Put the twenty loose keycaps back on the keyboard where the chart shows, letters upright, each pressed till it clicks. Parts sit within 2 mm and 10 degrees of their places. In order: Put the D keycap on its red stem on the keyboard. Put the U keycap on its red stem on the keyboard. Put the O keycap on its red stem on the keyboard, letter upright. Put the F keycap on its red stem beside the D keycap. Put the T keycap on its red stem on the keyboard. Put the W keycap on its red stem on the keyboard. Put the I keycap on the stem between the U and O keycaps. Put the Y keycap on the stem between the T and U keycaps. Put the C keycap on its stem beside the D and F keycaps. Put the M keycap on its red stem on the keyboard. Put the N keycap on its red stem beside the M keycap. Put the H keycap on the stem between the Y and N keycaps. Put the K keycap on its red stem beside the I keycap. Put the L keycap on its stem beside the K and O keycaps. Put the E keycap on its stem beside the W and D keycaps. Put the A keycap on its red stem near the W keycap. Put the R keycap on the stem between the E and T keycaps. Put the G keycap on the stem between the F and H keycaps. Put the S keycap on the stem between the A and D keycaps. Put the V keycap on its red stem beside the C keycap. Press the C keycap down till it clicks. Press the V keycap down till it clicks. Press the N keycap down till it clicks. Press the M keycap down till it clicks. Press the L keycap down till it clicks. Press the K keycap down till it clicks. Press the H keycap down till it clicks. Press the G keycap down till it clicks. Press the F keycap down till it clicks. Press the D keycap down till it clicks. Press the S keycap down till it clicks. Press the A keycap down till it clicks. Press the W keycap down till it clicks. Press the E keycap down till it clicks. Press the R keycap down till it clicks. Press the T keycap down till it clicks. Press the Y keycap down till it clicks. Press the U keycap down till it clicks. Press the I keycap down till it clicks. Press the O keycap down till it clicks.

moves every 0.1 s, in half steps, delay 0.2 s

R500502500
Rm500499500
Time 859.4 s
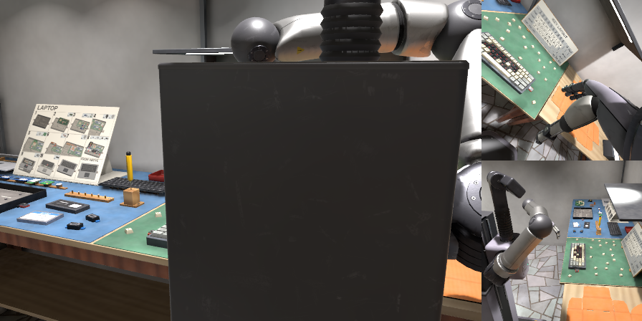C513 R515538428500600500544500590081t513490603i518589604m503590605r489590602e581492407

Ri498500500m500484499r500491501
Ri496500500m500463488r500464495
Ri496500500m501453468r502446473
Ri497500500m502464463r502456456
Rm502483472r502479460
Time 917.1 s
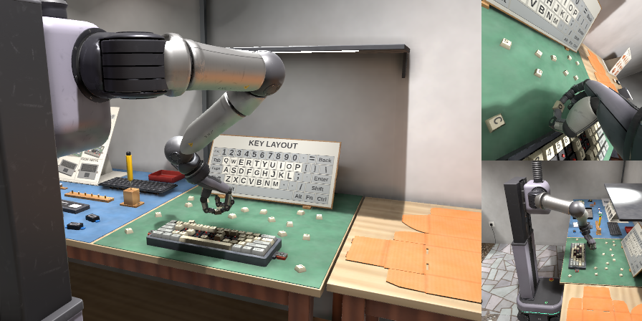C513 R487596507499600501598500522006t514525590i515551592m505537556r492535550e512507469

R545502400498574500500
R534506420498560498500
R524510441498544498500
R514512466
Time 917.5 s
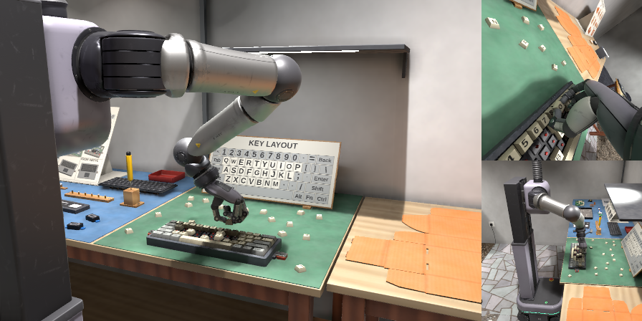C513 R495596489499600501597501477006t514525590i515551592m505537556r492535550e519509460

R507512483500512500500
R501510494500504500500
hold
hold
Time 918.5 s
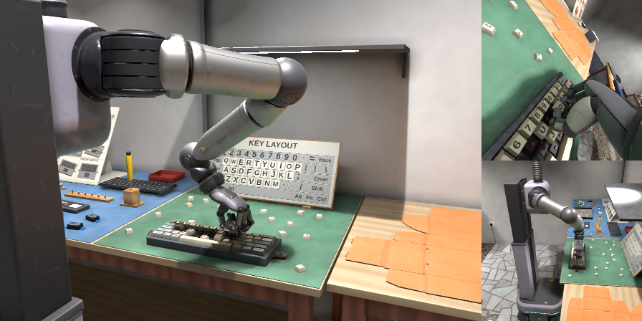C513 R498598483500600500592500462006t514525590i515551592m505537556r492535550e522511455

R498510500500502500500
Rt500502499i500498499
Rt500501500i500499500
Rt500499500i500501500
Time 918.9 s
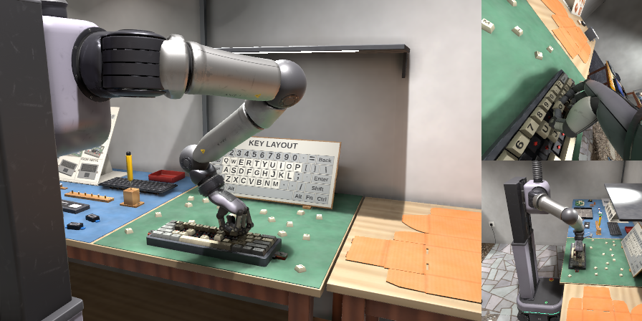C513 R497600483500600500592500460006t514525590i515551592m505537556r492535550e521512456

Rt500497500i500502500
Ri500503500
hold
Rt500501500
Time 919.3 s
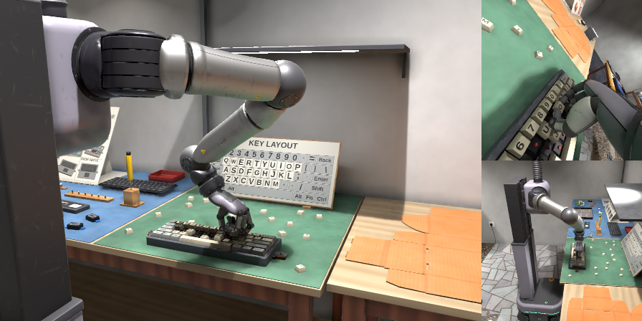C513 R498600483500600500592500460008t514524590i515552591m505537556r492535550e521512456

Rt500501500
Ri499501500
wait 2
R498494500
R500486502500498500500t500498500i499503500
R511482508500490500500m500500502r500500501
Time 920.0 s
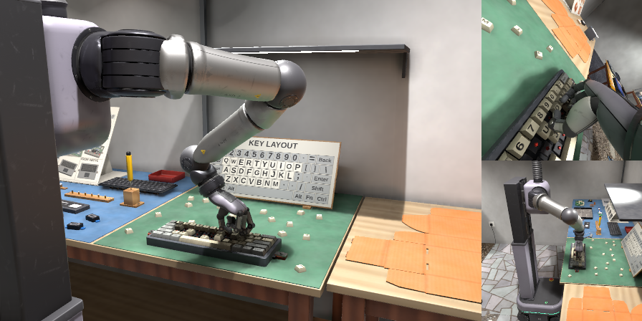C513 R498600483500600500592500460009t514523590i515554591m505537556r492535550e521512456

R524484516500476500500i500502500m500500504r500499503
R546488528500458500500m500500505r500499504
R569492538500440500500r500499504e521472459
R587494547500426498500m500500502
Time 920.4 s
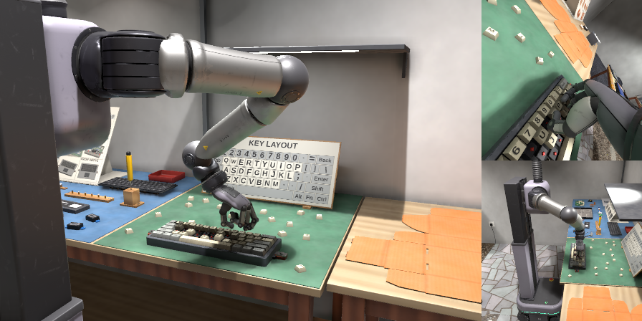C513 R500597485500600500594500467012t514522590i514557591m505536559r492534552e522510455

R599498553500416498500m500500501
R599504553500414498500m500500501
R591508552500420500500
R574516541500436500500
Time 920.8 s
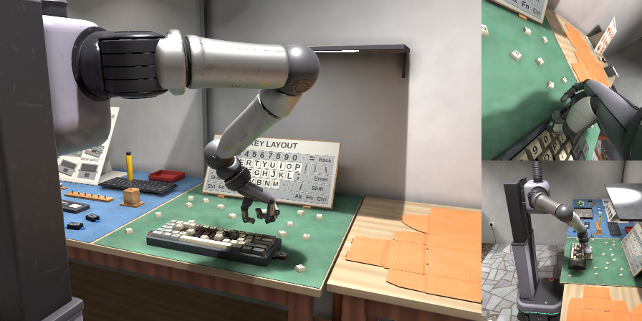C513 R517596494500600500599500514012t514522590i514557592m505536562r492533555e527503445

R554522529502452500500
R532524517502472498500
R513518508
hold
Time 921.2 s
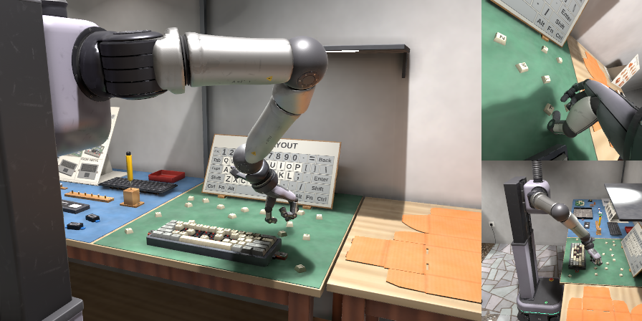C513 R527599499500600500590501543012t514522590i514557592m505536562r492533555e528502441

R500506500500498500500
hold
hold
hold
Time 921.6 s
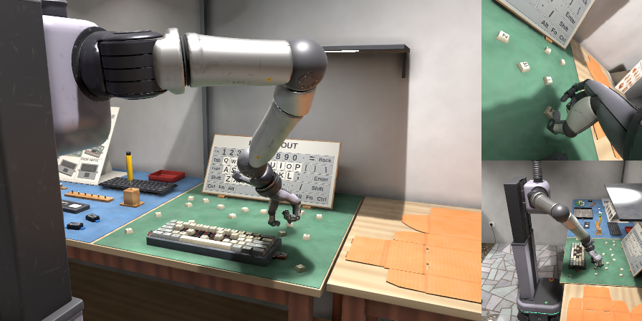C513 R528600500500600500589500546013t514522590i514557592m505536562r492533555e528502441

hold
R494510497
R493520495
R493530495
R496530497
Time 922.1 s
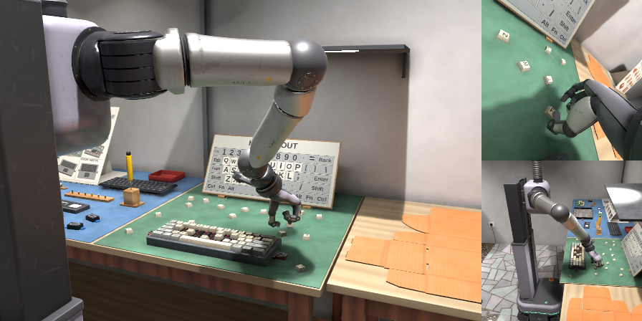C513 R528601499500600500589500546013t514522590i514557592m505536562r492533555e528503441

R496528499
R498520500t500504500i500496500e500512500
R498514500t500505500i500495500
hold
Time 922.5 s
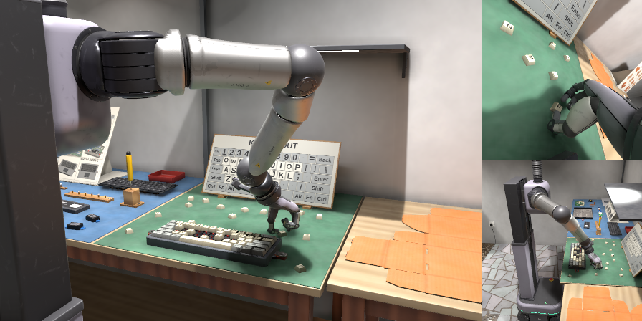C513 R527606499500600500589500547012t514522590i514556592m505536562r492533555e527506444

Ri501495500
Ri501495500
Rt500498500i500499500
Rt500501499i500498498m500500499r500501499
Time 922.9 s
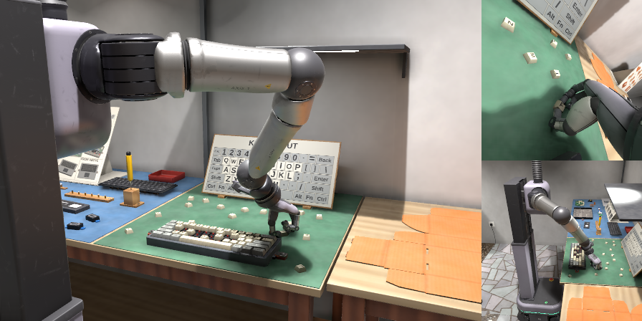C513 R527607499500600500589500546006t514526590i515552592m505536562r492533555e527507443

Rm500500497r500500498
Rt501504499i501497499r500500497
Rm500500497
Rt501503499m500500497r500500498
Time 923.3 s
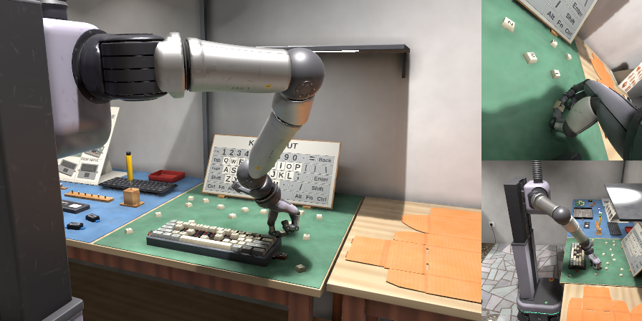C513 R527607499500600500589500546006t514525590i515551591m506536560r492534553e527507443

Rr500501498
Rm500500498
hold
hold
hold
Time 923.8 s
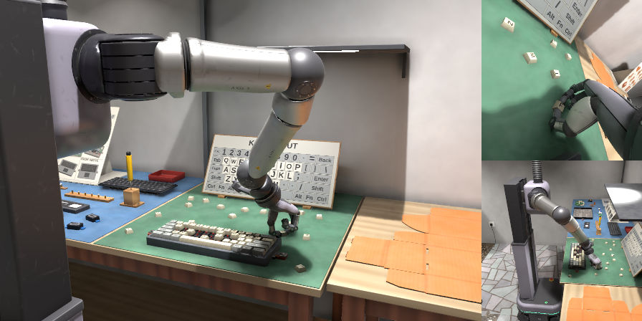C513 R527607499500600500589500546006t515525590i516551592m506537557r492534551e527506443

R498496500
R498490500
R498478500
R496468499500498500500
R486460498500494500500
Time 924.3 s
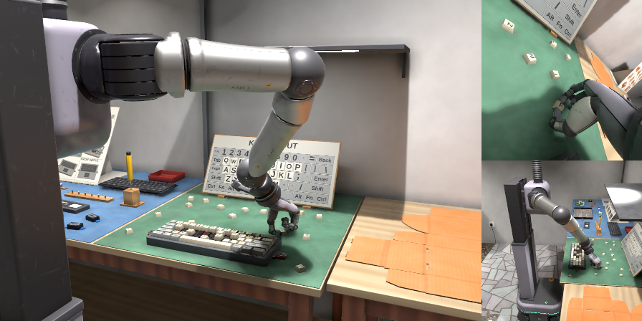C513 R527605499500600500589500546006t515525590i516551592m506537556r492535550e527505442

R470456495500488500500
R445462489500480500500
R423472485500472500500
R402484480500464500500
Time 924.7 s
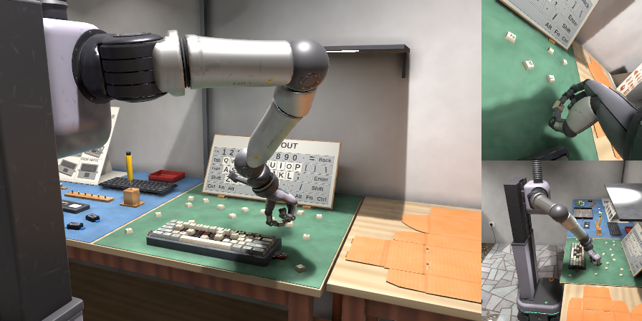C513 R523598498500600500586500552006t515525590i516551592m506537556r492535550e528502439

R390492478500458500500e500502502
R382498476500456500500e498508512
R380500476500454500500e494512523
R378502476500454500500e490514533
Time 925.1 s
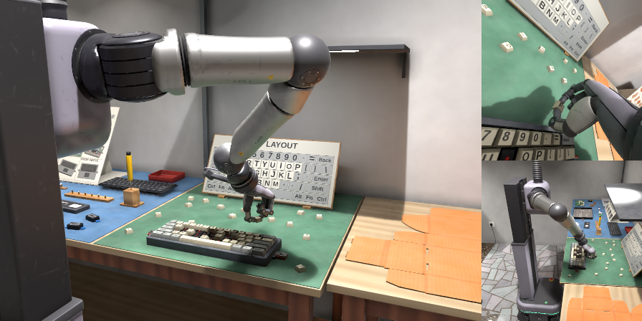C513 R509596495500600500574500567006t515525590i516551592m506537556r492535550e528501438

R380502476500456500500e487512544
R386502477500458500500e484516548
R398502481500462500500e482518546
R417506484500468502500
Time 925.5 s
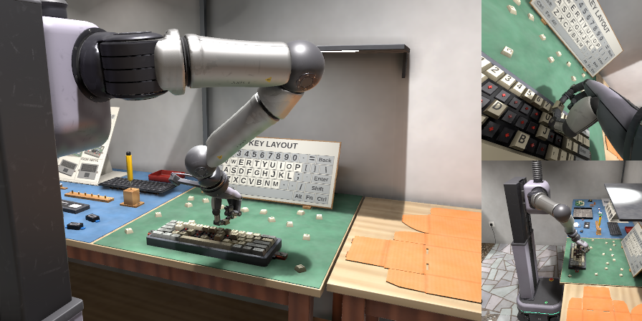C513 R487596491501600500552499585006t515525590i516551592m506537556r492535550e526504446

R439508488500478502500
R463512492500486502500
R481512495
hold
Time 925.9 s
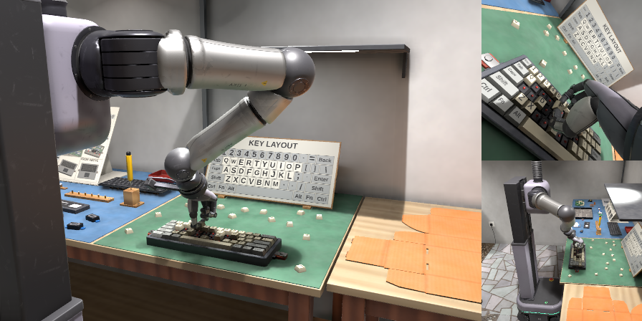C513 R476597489500600500540500592006t515525590i516551592m506537556r492535550e524506451

R498506500
hold
hold
hold
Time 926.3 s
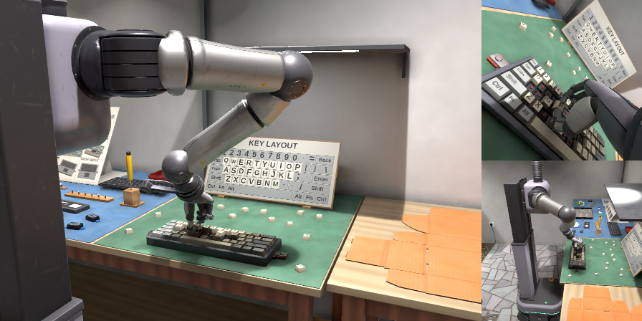C513 R475598488500600500538500593006t515525590i516551592m506537556r492535550e524507452

R500506500500506498500
R500510498500510498500
R500516498
R500518500
R500516502500502500500
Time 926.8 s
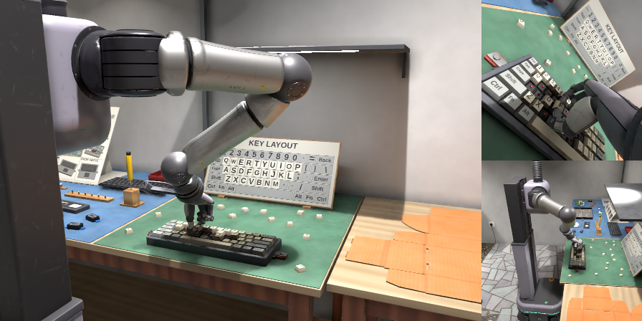C513 R475599488500600500541500591006t515525590i516551592m506537556r492535550e523508453

R498512500
R498508500
Ri500497499r500500499
Rt500501500i500499500
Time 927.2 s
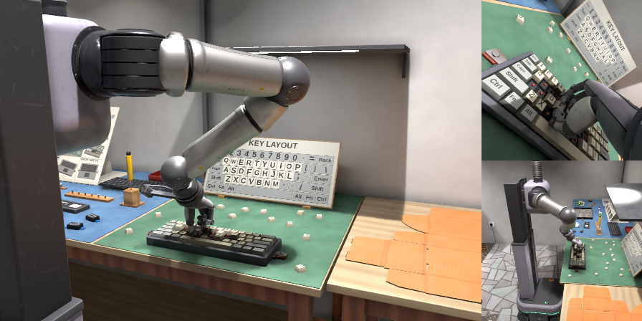C513 R475601488500600500542500591006t515525590i516551592m506537556r492535550e522510454

Rt500499500i500501500r500500501
Rt500497500i500502500r500500501
Rt500496501i500503500
Rt500497500
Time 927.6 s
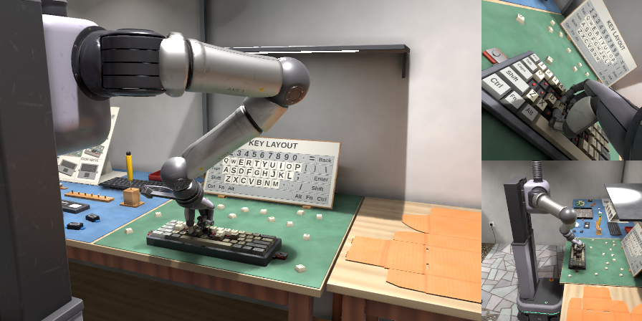C513 R475601488500600500542500591007t515524590i515552592m506537556r492535551e522510454

Ri500502500
Ri500502500
Ri500502500
hold
Ri500502500
hold
Rt499499500
R498496502
R498484502i499502501
R505476505t500499500i499504501
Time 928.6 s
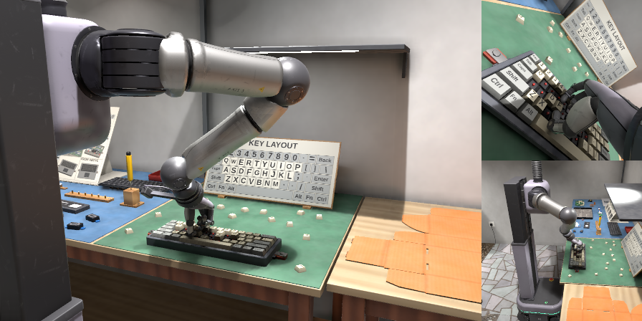C513 R475601488500600500542500591011t515522590i516554591m506537556r492535551e522510454

R520476512500496500500t501500500i499502500m500500503r500499502
R545482522500492500500t500501500m500500504r500499503
R569488534500488500500m500500505r500500504
R594494544500484500500r500500503e525450437
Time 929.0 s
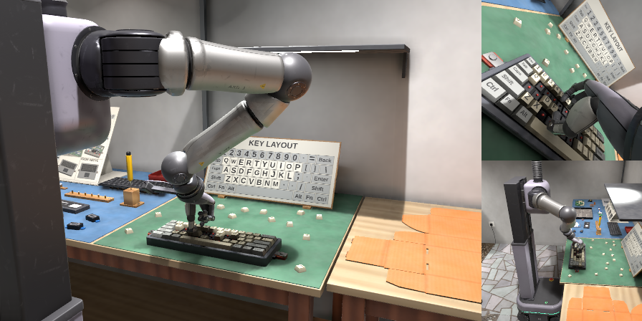C513 R476598489500600500542500591014t514521590i515558592m506536557r492534551e523507452

R611498553500480500500e520454439
R624498559500478500500e515458446
R628498562500478500500m500500501
R630502562500478500500
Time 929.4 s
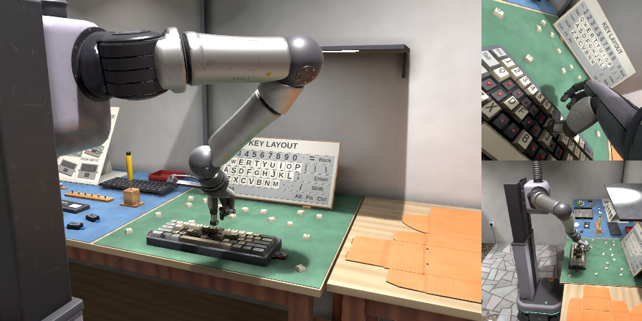C513 R490596495500600500534500594012t514522590i514557592m506536562r492534555e527500444

R630510562500478500500
R626514560500478500500
R619516554500480500500
R600516547500482498500
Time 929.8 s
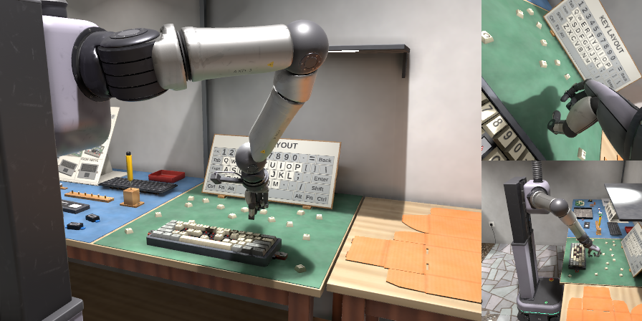C513 R515597507500600500520500598012t514522590i514557592m505536562r492534555e527495442

R577512537500486498500
R549512522
R524510512502496500500
R507510505
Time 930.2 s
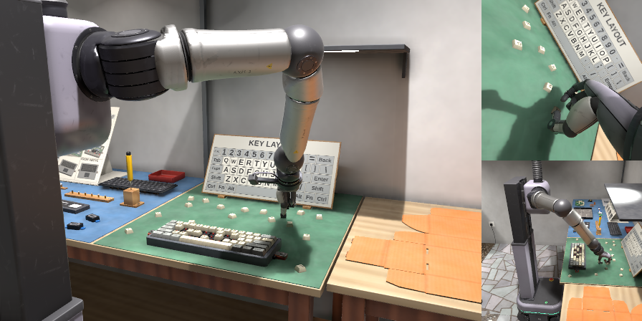C513 R531599514500600500510500599012t514522590i514557592m505536563r492534555e526498446

hold
hold
hold
hold
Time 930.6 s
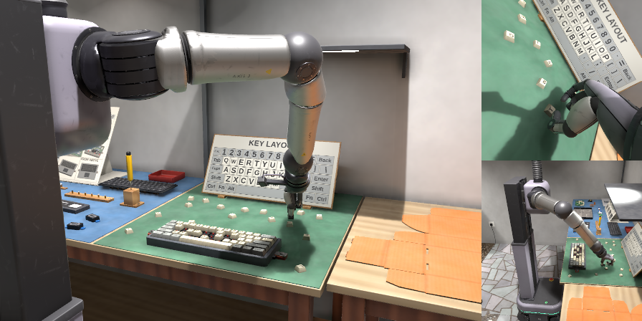C513 R533600515500600500509500600012t514522590i514557592m505536563r492534555e526500446

hold
R498510500498498500500
R498520500498496500500
R498528502
R498530500
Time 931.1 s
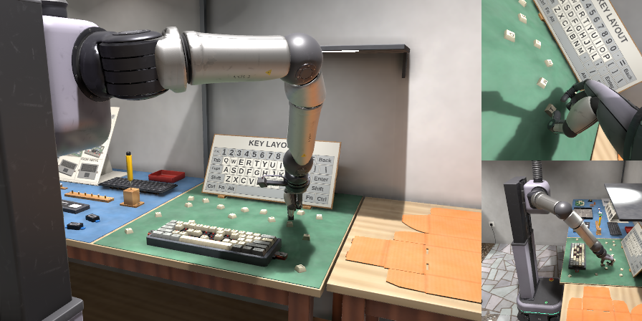C513 R533602515500600500508500600012t514522590i514557592m505536563r492534555e526501446

R498526500
R498522500t500504500i500496500
Ri500495500
Rt501504500i501495500
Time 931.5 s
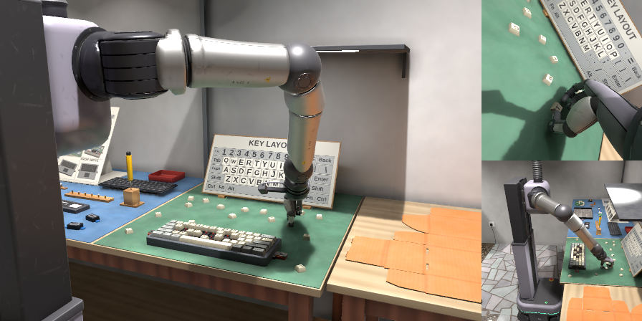C513 R533606515500600499507501600011t514522590i514557592m505536563r492534555e526505446

Ri501495500
Ri501495500
Rt500497500i500499500
Rt500500499i500498498m500500498r500500499
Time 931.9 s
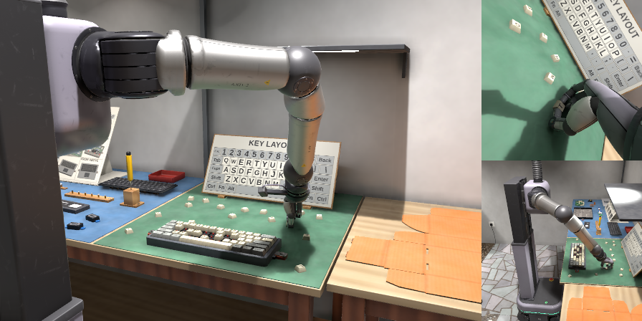C513 R533607515500600500507500600006t515526590i515552592m506536563r492534555e526506446

Rt500502499i500498498m500500497r500500497
R498502500t500503499i500497498
Rm500500497
Rm500500497r500500498
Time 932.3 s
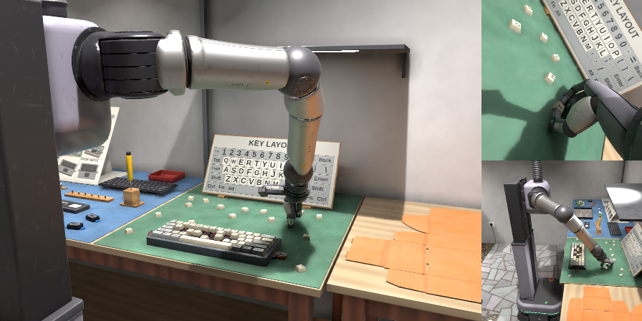C513 R533607515500600500507500600006t515525590i515551591m506536560r492534553e526506446

hold
Rm500500498r500501498
hold
hold
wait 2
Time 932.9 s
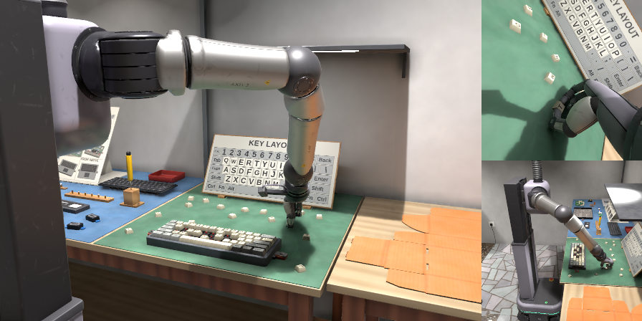C513 R533607515500600500507500600006t514525590i515551591m506536556r492535550e526506446

R498502502
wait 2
R498496502
R496490499
R485474495502512498500
R470462487500530500500
R445458477500556500500e501446492
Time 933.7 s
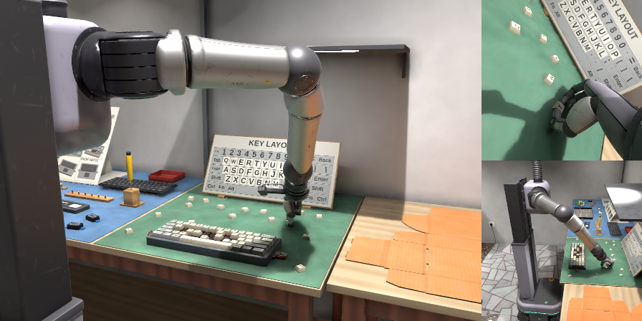C513 R533606515500600500507500600006t514525590i515551591m506536556r492535550e526505447

R421462464500578500500
R401470451498600500500
R388476445498612500500
R382484442498620500500
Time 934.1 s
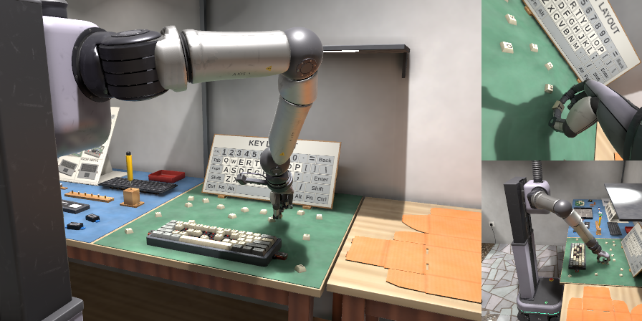C513 R523599512500600501539500592006t514525590i515551591m506536556r492535550e526498445

R380492441498622498500
R378498441498624498500e455552588
R378500441498622498500
R384502444498616498500
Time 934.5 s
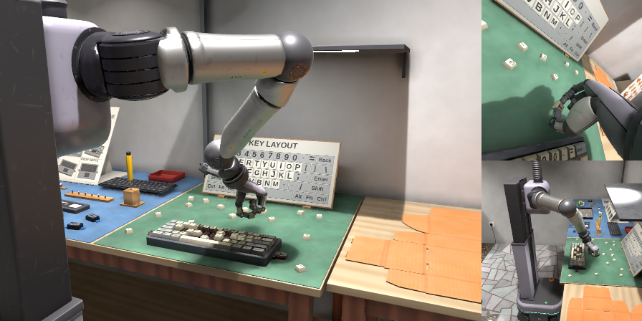C513 R505596503499600501589500546006t514525590i515550591m506536556r492535550e523499453

R392502452498606500500
R413506461498586500500
R436510473498564500500
R460512483500538500500
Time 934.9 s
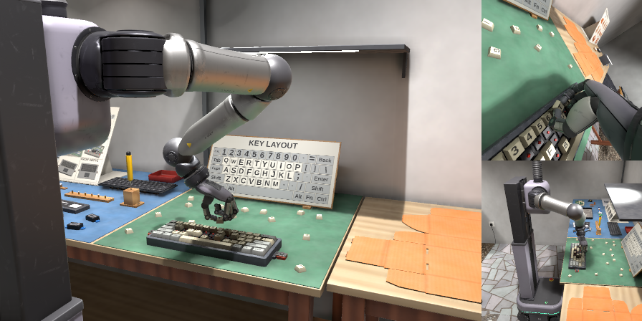C513 R485596493500600500598500478005t514525590i515550591m506536556r492535550e514511467

R481512493500518500500
R492510497
hold
Rt500503499i500497500m500501499r500500499
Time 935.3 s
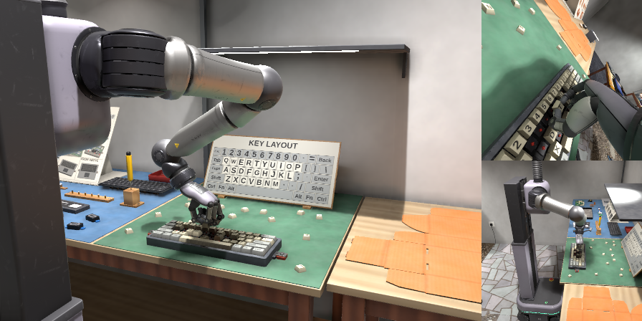C513 R480598491500600500593500462005t514525590i515550591m506536556r492535550e511514469

hold
hold
hold
R498506500t501504498i501496498
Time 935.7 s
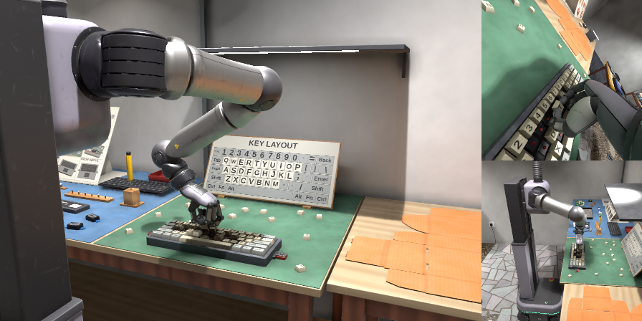C513 R480598491500600500592500462006t514525590i515550592m506537555r492535549e511515469

R496510497500502500500
R496514497
R498516498
R498516500
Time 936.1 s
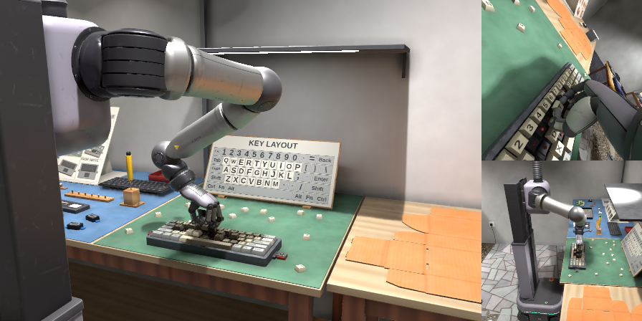C513 R480599491500600500592500462006t515525590i515550592m506537555r492535549e511515469

R498512500
R498508500
Rt500503499i500497499
R498504500t500501500i500499500
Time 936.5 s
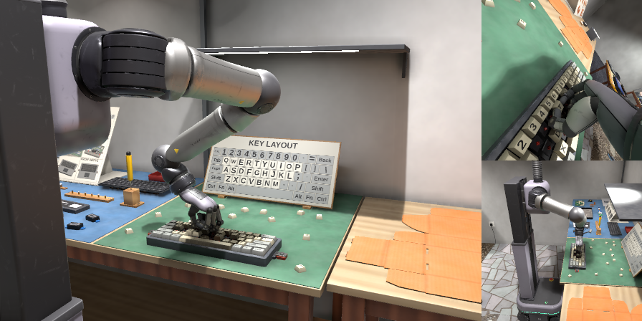C513 R480601491500600500592500461005t515526590i515550592m506537555r492535549e510516470

Rt500499500i500501500
Rt500497500i500502500
Rt500495501i500504500
Rt500498500
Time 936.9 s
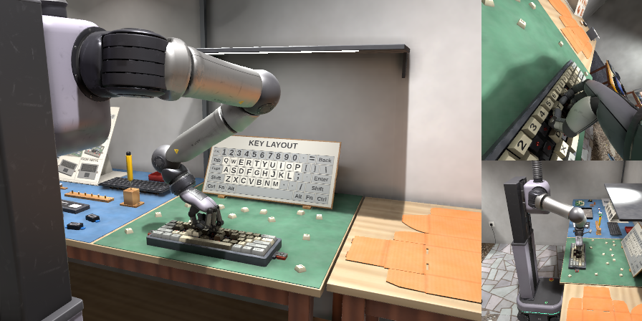C513 R480601491500600500592500461007t515525590i515551592m506537555r492535549e510516470

hold
hold
Ri500503500
hold
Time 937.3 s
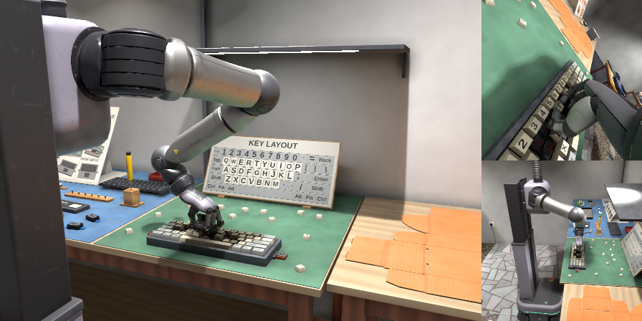C513 R480601491500600500592500461010t515522590i515553592m506537555r492535549e510516470

Ri499503501
Ri499503501
Ri499503501
Ri499503501
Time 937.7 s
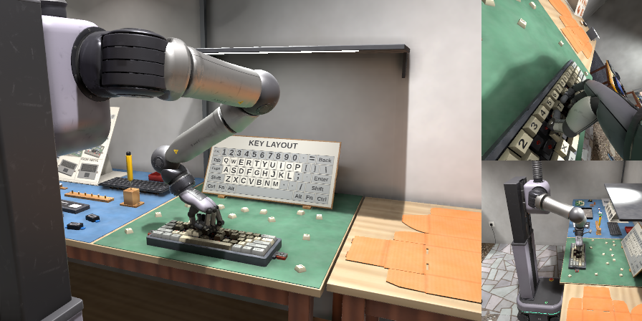C513 R479601491500600500592500461010t515523590i515553591m506537555r492535549e510516470

hold
R500496498i500504501
R500484498
R499476508500494500500t499498500i499507501m500499503r500499502
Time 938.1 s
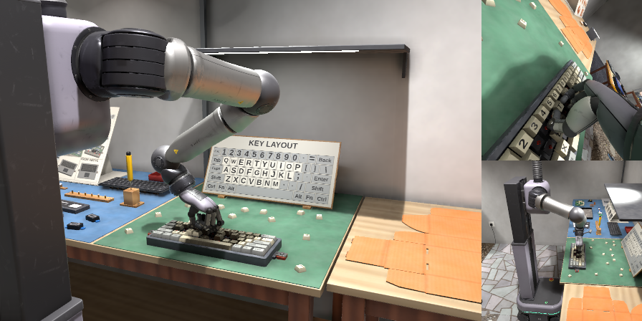C513 R479601491500600500592500461010t515523590i515553591m506537555r492535549e510516470

R494476525500484500500i499503500m500499504r500499504
R485482554500464500500t500499500i500500499m500500505r500499505e485484520
R478488585500444500500m500500504r500500504
R471494613500426500500
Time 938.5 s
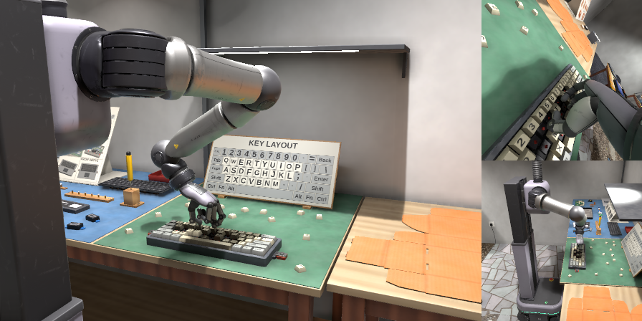C513 R479597494500600500595500469014t514521590i514559592m506537559r492534553e510514471

R467496634500414500500
R463502646502404500500m500500501
R461510652502400500500
R460516654502398500500
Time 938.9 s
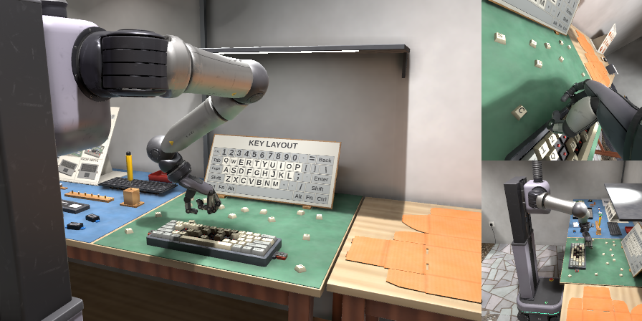C513 R475596511500600499600500507013t515521590i515558591m506537562r492534555e504511476

R462518654502398500500
R462514656502398500500e457506525
R462510656502396500500e460514520
R463506650502400500500
